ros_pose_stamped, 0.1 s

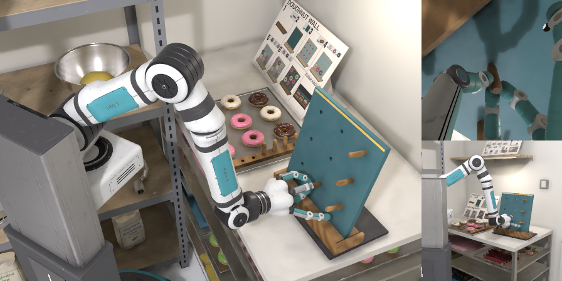R 362 -513 130, 88 -44 -20, 17 -11 98, 6, tips 0 -11 145, 89 -29 145, 8 11 146, -4 7 145, -89 -29 145. Base. Camera -563 -835 1146, 62 43 -66, 54 -84 -3
pose: {position: {x: 0.3620, y: -0.5127, z: 0.1301}, orientation: {x: 0.663, y: 0.403, z: 0.337, w: 0.534}}
gripper: {position: 0.0056}
thumb: {thumb_x: 0.0000, thumb_y: -0.0107, thumb_z: 0.1447}
index: {index_x: 0.0894, index_y: -0.0294, index_z: 0.1449}
middle: {middle_x: 0.0084, middle_y: 0.0106, middle_z: 0.1457}
ring: {ring_x: -0.0040, ring_y: 0.0070, ring_z: 0.1449}
little: {little_x: -0.0894, little_y: -0.0289, little_z: 0.1454}
base: {forward: 0.0000, left: 0.0000, turn_left: 0.000}

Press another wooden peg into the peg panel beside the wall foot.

pose: {position: {x: 0.3675, y: -0.5161, z: 0.1281}, orientation: {x: 0.663, y: 0.402, z: 0.337, w: 0.534}}
gripper: {position: 0.0181}
thumb: {thumb_x: 0.0010, thumb_y: 0.0162, thumb_z: 0.1237}
index: {index_x: 0.0901, index_y: -0.0293, index_z: 0.1450}
middle: {middle_x: -0.0088, middle_y: -0.0143, middle_z: 0.1227}
ring: {ring_x: 0.0120, ring_y: -0.0139, ring_z: 0.1251}
little: {little_x: -0.0900, little_y: -0.0292, little_z: 0.1448}
base: {forward: 0.0000, left: -0.0001, turn_left: 0.000}
